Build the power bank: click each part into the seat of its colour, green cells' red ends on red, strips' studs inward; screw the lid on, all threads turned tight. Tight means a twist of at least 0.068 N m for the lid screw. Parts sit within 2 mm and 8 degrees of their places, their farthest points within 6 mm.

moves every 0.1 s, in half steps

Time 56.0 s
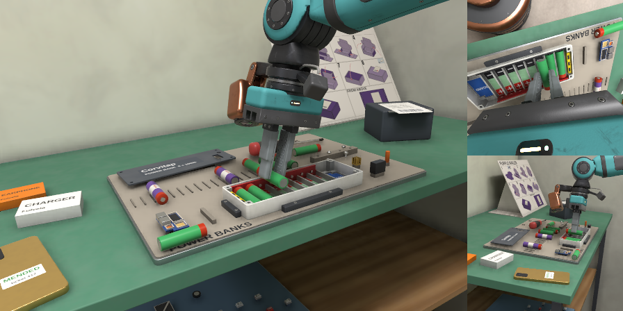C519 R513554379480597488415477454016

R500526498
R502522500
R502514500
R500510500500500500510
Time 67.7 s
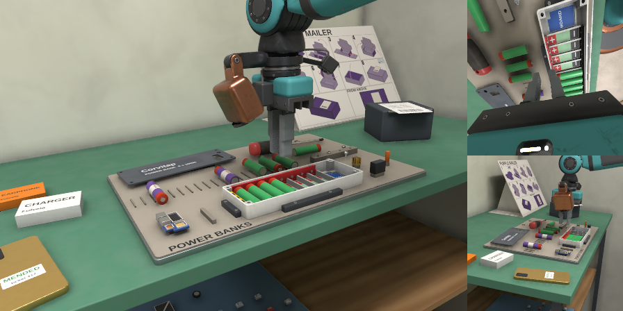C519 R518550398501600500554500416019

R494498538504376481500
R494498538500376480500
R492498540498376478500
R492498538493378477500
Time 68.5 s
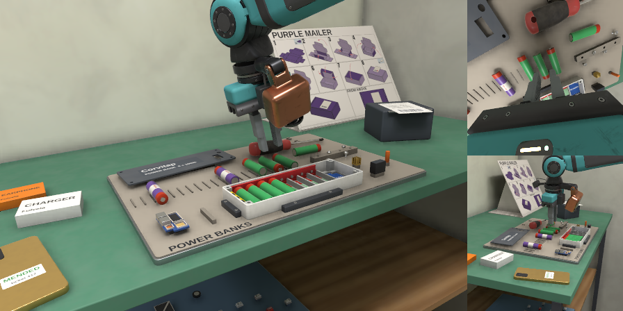C519 R516552411520598510590478539019

R501526504
R500518500
hold
hold
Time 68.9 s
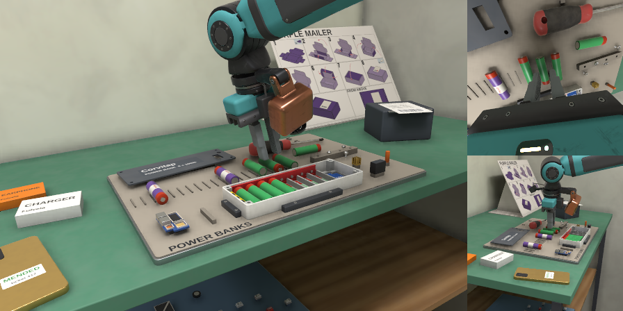C519 R515556411521597511585477547019

R502498500
hold
R502500500
R502508500
R502516500
R502522500
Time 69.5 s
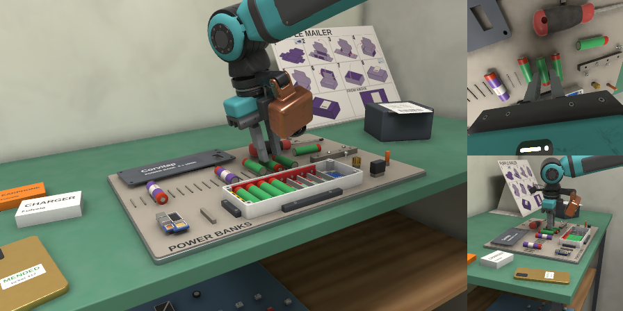C519 R516557412521597511585477547019

R502520500
R502514498
R502508498
hold
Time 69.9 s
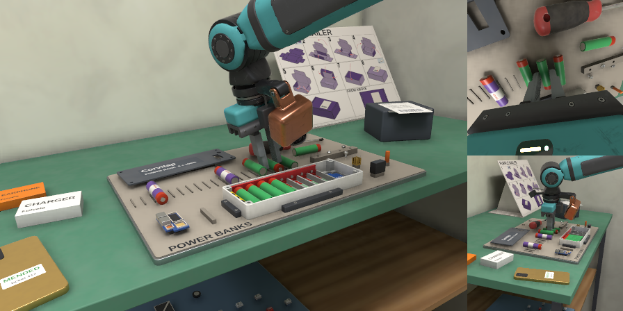C519 R516561412521597511585477547019

R502500500
hold
R502498500500500500481
hold
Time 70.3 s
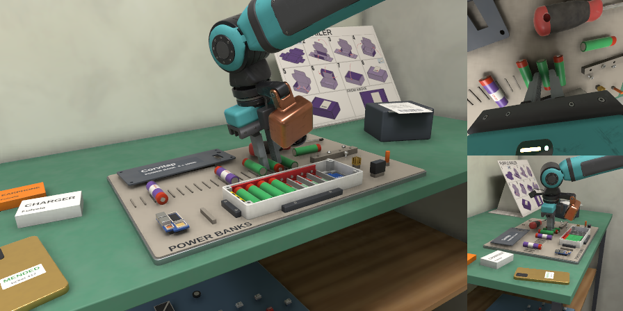C519 R516561412521597511585477547017

hold
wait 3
R502484498
R502470498
R502448498
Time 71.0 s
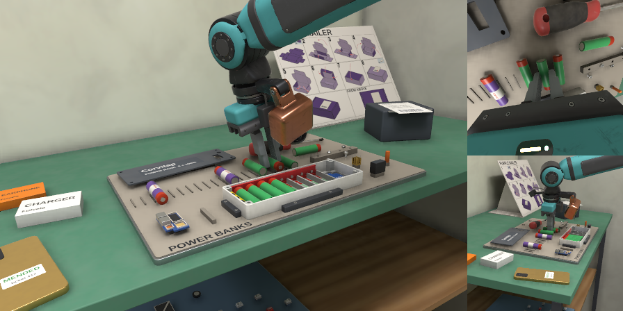C519 R516559412521597511585477547016

R502438498500506502500
R502442491504526507500
R505456485507550513500
R507476474508580519500
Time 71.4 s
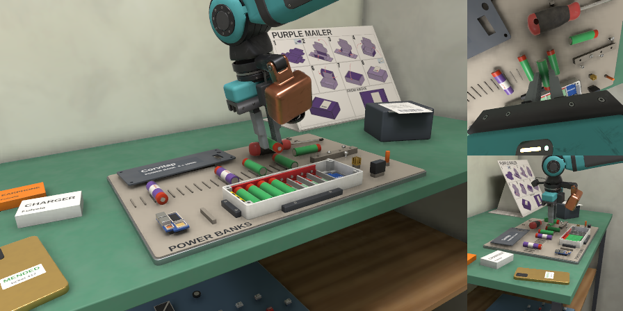C519 R516550411519598510591479535016

R509488465509602523500
R510496461507616523500
R510498461505622524500
R510498461502624522500
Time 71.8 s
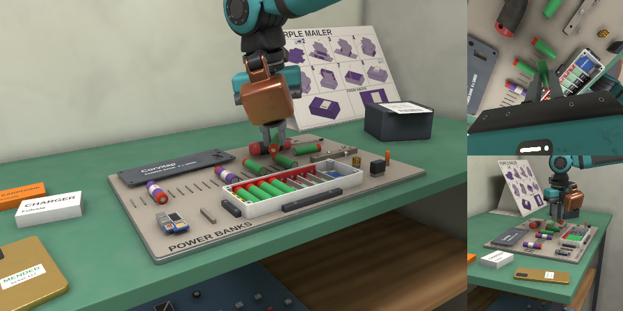C519 R517549404510599505595492470016

R510498461500624520500
R510498459496626519500
R510496459493626518500
R508498460491626516500
